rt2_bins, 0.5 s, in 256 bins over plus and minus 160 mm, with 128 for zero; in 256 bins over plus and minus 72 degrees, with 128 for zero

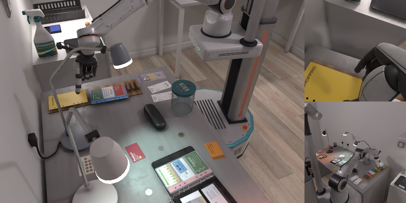R 827 235 58, 25 34 -91, 8 -94 -33, 54, tips 21 14 177, 21 118 178, 9 62 106, -14 57 94, -30 55 85. Base. Camera 617 1255 809, -11 -74 -66, -99 16 -1

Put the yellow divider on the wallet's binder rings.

0 164 149 128 100 95 136 151 128 128 128 128 128 128 128 128 128 128 128 128 128 128 128 128 128 128
